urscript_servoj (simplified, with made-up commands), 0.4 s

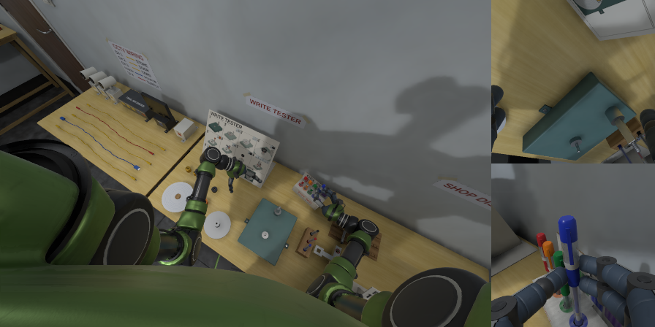R joints 35 -5 77 74 -98 -10, 502 -243 148, 86 43 -28, 45 -89 1, 8, tips 0 -13 146, 12 12 147, -12 12 147. L joints 7 -2 94 61 -89 112, 441 113 145, -15 -40 -90, 39 -86 31, 126, tips 0 75 145, 12 -74 147, -12 -74 147. Torso joints 789. Base. Camera 97 17 977, 48 13 -87, 26 -97 0
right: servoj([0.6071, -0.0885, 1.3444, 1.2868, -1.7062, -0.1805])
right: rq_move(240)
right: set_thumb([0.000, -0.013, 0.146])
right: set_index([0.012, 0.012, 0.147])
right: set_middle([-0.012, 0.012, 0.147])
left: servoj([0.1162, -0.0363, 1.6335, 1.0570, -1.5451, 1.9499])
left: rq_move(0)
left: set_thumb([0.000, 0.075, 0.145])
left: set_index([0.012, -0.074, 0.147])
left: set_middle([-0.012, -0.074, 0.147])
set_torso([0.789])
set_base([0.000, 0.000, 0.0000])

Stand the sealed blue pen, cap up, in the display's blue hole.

right: servoj([0.6072, -0.0272, 1.1405, 1.2708, -1.6650, -0.3176])
right: rq_move(255)
right: set_thumb([0.000, -0.006, 0.143])
right: set_index([0.012, 0.007, 0.145])
right: set_middle([-0.012, 0.005, 0.144])
left: set_thumb([0.000, 0.074, 0.146])
